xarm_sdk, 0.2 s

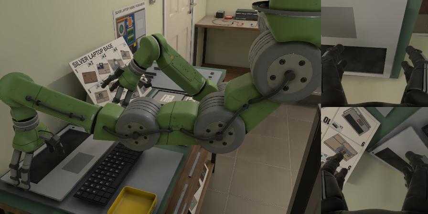R 602 -46 952, 61 16 -77, -56 77 -29, 124, tips 18 -70 146, 18 70 147, -18 70 147, -18 -70 147. L 665 262 875, 7 -8 -99, 2 100 -7, 124, tips 19 70 147, 18 -70 147, -18 -70 147, -18 70 147. Base. Camera 122 709 1392, 31 -82 -47, -94 -35 -1
right.set_servo_cartesian([602.1, -46.1, 951.6, -159.3, 34.2, -131.8])
right.set_gripper_position(838)
right.move_thumb(18.4, -70.3, 146.3)
right.move_index(18.4, 70.1, 146.6)
right.move_middle(-18.4, 69.8, 146.6)
right.move_ring(-18.4, -69.8, 146.6)
left.set_servo_cartesian([665.0, 261.9, 874.5, -175.7, 3.9, 179.2])
left.set_gripper_position(834)
left.move_thumb(18.5, 70.0, 146.9)
left.move_index(18.4, -69.8, 146.9)
left.move_middle(-18.4, -69.8, 146.6)
left.move_ring(-18.4, 69.8, 146.7)
base.move(0.0, 0.0, 0.0)

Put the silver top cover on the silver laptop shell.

right.set_servo_cartesian([603.6, 11.1, 940.9, -178.7, 32.7, -153.7])
right.move_index(18.4, 69.7, 146.5)
right.move_middle(-18.4, 69.9, 146.5)
right.move_ring(-18.4, -69.9, 146.5)
left.set_servo_cartesian([667.0, 256.0, 871.7, -173.8, 0.2, 179.2])
left.set_gripper_position(836)
left.move_thumb(18.5, 69.9, 147.0)
left.move_index(18.4, -69.6, 147.0)
left.move_middle(-18.4, -69.7, 146.7)
